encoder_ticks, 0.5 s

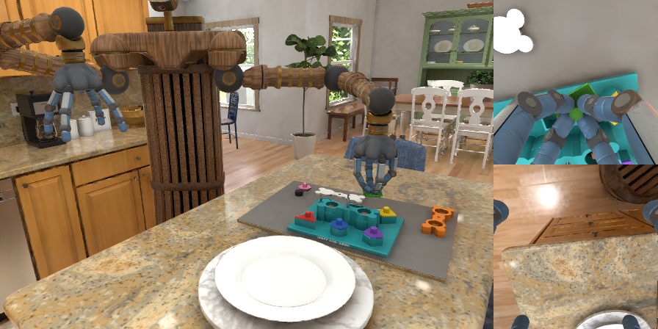R joints 48 105 -75 117 110 -96 -18, 570 -146 352, 0 0 -100, 0 100 0, 195, tips 0 -110 179, 109 0 179, 0 109 179, -109 0 179. L joints 96 89 -95 96 88 -85 -90, 494 736 115, 0 0 -100, 2 100 0, 12, tips 0 17 179, 16 0 179, 0 -15 179, -16 0 178. Torso joints 399. Base. Camera 1551 345 543, -95 -2 -31, -1 100 -3
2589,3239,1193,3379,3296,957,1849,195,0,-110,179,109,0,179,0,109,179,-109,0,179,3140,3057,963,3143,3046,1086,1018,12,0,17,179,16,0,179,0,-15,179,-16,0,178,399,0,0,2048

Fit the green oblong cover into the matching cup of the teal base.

2589,3244,1199,3376,3303,953,1847,195,0,-110,179,109,0,179,0,109,179,-109,0,179,3121,3065,950,3214,3047,1098,899,0,0,6,173,1,1,171,0,1,170,-2,0,171,392,0,0,2048
